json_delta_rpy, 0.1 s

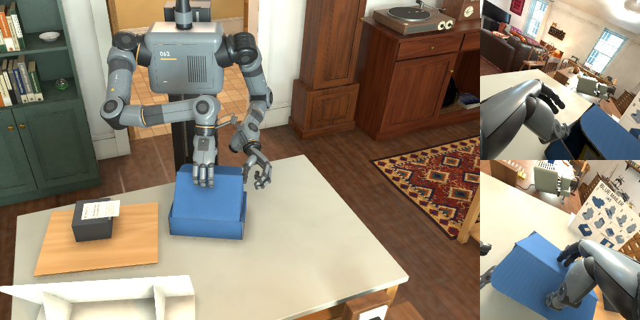R 533 113 967, -18 2 -98, 98 -11 -19, 69, tips 17 4 123, 27 89 125, 6 90 125, -16 90 121. L 508 251 916, 81 -40 -42, -46 -89 -5, 31, tips 17 -22 123, 26 -70 125, 6 -70 125, -13 -40 64. Base. Camera 1665 204 1829, -81 0 -58, 0 100 1

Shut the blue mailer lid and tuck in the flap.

{"left": {"position": {"x": -0.2, "y": 1.4, "z": 0.0}, "rotation": {"roll": 2.0, "pitch": -1.7, "yaw": -3.4}}}
